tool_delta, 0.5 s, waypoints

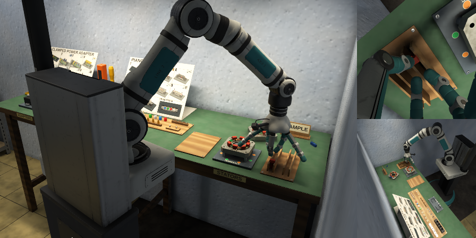R 351 559 985, -1 100 0, 46 1 89, 22, tips 0 -19 146, 113 -36 129, 11 15 147, -11 15 147, -113 -37 129. Base. Camera 644, 0 40 92, 100 0 0

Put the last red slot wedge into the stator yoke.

R494500509500499500501t500500500i499500501m500500500r500500500l500500500 B500500500
